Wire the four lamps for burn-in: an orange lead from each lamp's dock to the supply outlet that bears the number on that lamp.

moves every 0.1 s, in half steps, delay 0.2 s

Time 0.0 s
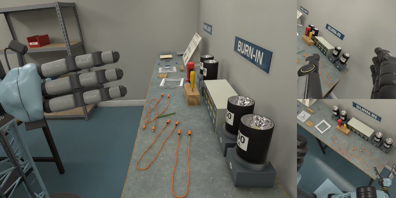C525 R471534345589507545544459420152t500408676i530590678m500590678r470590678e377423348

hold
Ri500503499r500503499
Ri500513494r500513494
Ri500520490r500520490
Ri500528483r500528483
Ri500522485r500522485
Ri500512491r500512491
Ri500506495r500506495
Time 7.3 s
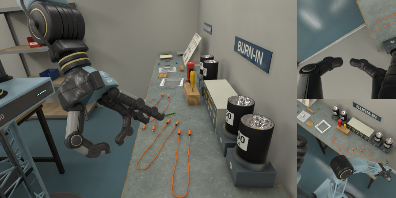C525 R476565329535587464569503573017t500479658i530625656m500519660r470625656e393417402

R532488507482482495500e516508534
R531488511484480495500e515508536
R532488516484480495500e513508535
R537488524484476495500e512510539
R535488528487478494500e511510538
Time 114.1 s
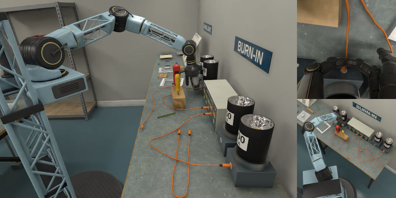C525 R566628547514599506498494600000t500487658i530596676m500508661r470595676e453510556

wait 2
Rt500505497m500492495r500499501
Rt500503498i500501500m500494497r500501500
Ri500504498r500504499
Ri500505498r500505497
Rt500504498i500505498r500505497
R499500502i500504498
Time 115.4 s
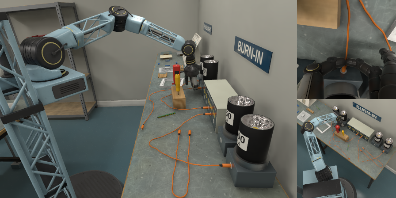C525 R566628547515599506498494600000t500487659i530601673m500508661r470602673e452510557

hold
Rt500503498i500501499m500495497r500501499
Rt500500499i500509495m500501498r500509494
Rt500495500i500516489m500508499r500516489
Rt500492500i500516489m500511499r500516489
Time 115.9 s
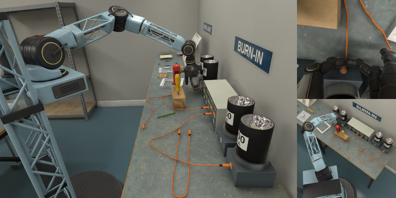C525 R566628547514599506498494600000t500486659i530603672m500508661r470603672e452510557

Rt500493499i500514489m500510500r500513491
Rr500508493
Rr500505496
Rt500499500
R498500499r500504496
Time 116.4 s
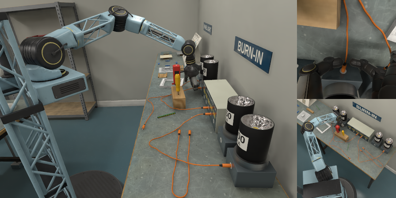C525 R566628547514599506498494600016t500479657i530623658m500519660r470623659e452510557

Rr500502498
R500496500
R498490499r500503497
R497480501r500503497
R492466504501502498500
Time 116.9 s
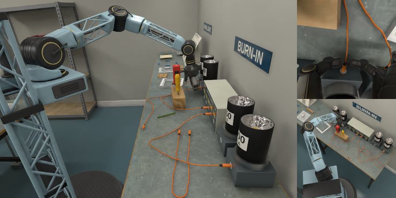C525 R566627547515599506498494600018t500478658i530624657m500519660r470623659e452510557

R491450511502504497500
R490436519507506493500
R487426530512510489500
R486420543517514482500
R485416552520518480500
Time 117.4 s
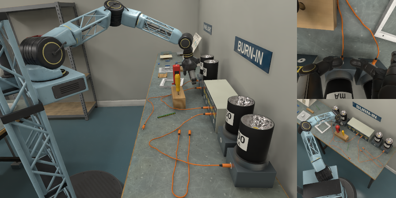C525 R564615550519598509501490600018t500478658i530624657m500519660r470622659e447502558

R485416555522520478500
R485414555523520477500
R484416557523520477500
R485416559523520477500
R486418558523520477500
